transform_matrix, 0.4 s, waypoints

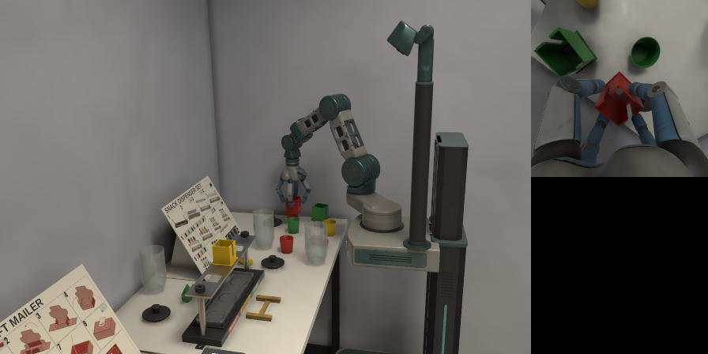R 458 -329 118, 1 0 -100, 100 -3 1, 71, tips 0 -45 158, 36 0 162, 0 45 158, -35 0 162. Base. Camera -6 1796 851, 26 -93 -28, -97 -26 -4
matrix: 0.033 0.999 0.005 0.458 0.999 -0.033 -0.003 -0.329 -0.003 0.005 -1.000 0.118; gripper: 0.071; thumb: 0.000 -0.045 0.158; index: 0.036 0.000 0.162; middle: 0.000 0.045 0.158; ring: -0.035 0.000 0.162
base: 0.000 0.000 0.000

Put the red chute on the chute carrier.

matrix: 0.149 0.989 0.001 0.405 0.989 -0.149 0.003 -0.329 0.003 0.001 -1.000 0.192; index: 0.028 0.000 0.160; ring: -0.028 0.000 0.160
